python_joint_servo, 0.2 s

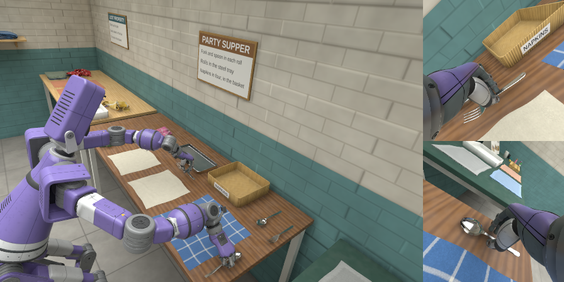R joints 110 70 -89 77 -129 82 -75, 522 -576 27, 7 0 -100, -1 -100 0, 20, tips 15 30 124, 23 65 125, 6 65 125, -10 40 66. L joints 116 10 -86 61 56 -63 48, 699 -11 70, 0 1 -100, -99 14 0, 3, tips 15 -36 124, 24 -56 125, 7 -53 125, -10 -43 56. Torso joints 341. Base. Camera -7 -1060 937, 57 68 -46, 79 -61 7
right.servo_j([1.921, 1.229, -1.549, 1.345, -2.254, 1.437, -1.314])
right.gripper.move(0.020)
right.move_thumb(0.015, 0.030, 0.124)
right.move_index(0.023, 0.065, 0.125)
right.move_middle(0.006, 0.065, 0.125)
right.move_ring(-0.010, 0.040, 0.066)
left.servo_j([2.027, 0.183, -1.504, 1.061, 0.986, -1.100, 0.845])
left.gripper.move(0.003)
left.move_thumb(0.015, -0.036, 0.124)
left.move_index(0.024, -0.056, 0.125)
left.move_middle(0.007, -0.053, 0.125)
left.move_ring(-0.010, -0.043, 0.056)
torso.move(0.341)
base.move(0.000, 0.000, 0.000)

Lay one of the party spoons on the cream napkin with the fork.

right.servo_j([1.908, 1.225, -1.551, 1.340, -2.257, 1.423, -1.302])
right.move_thumb(0.015, 0.029, 0.124)
left.gripper.move(0.000)
left.move_thumb(0.016, -0.050, 0.119)
left.move_index(0.023, -0.050, 0.123)
left.move_middle(0.006, -0.046, 0.122)
